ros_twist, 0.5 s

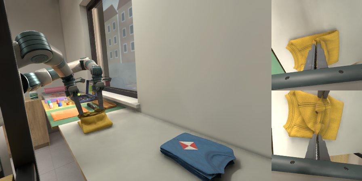R 460 154 91, 31 -13 -94, 59 -75 30, 5. L 561 237 93, 13 -27 -95, 59 -75 30, 4. Base. Camera 895 -642 353, -11 98 -17, 99 10 -6

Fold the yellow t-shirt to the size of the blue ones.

right_twist: {linear: {x: -0.032, y: 0.037, z: -0.061}, angular: {x: -0.03, y: -0.04, z: 0.00}}
right_gripper: {position: 0.000}
left_twist: {linear: {x: -0.031, y: 0.038, z: -0.060}, angular: {x: -0.03, y: -0.03, z: 0.00}}
left_gripper: {position: 0.000}
cmd_vel: {linear: {x: 0.000, y: 0.000}, angular: {z: 0.000}}
